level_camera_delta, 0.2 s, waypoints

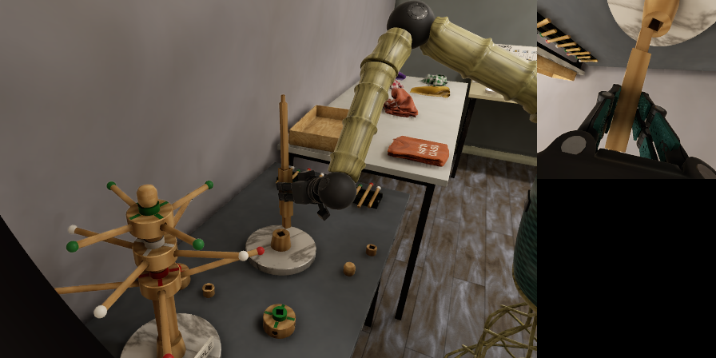R 65 534 938, -43 44 79, -88 1 -48, 29. Camera 756, 1 47 88, 100 -2 0

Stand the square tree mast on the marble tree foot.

R490499488510508505471
